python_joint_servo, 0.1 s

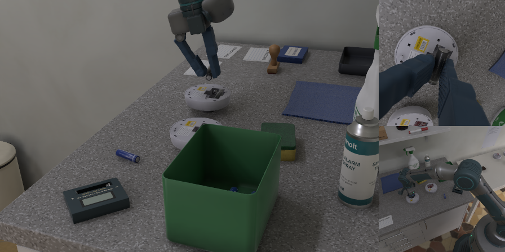R joints 0 40 79 -10 50 128, 720 -34 90, 19 -13 -97, 82 -52 23, 12. Torso joints 176. Camera 306 -896 443, 34 82 -45, 92 -39 -3
arm.servo_j([0.001, 0.694, 1.377, -0.171, 0.880, 2.233])
arm.gripper.move(0.012)
torso.move(0.176)

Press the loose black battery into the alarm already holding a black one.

arm.servo_j([-0.007, 0.759, 1.273, -0.226, 1.024, 2.385])
arm.gripper.move(0.008)
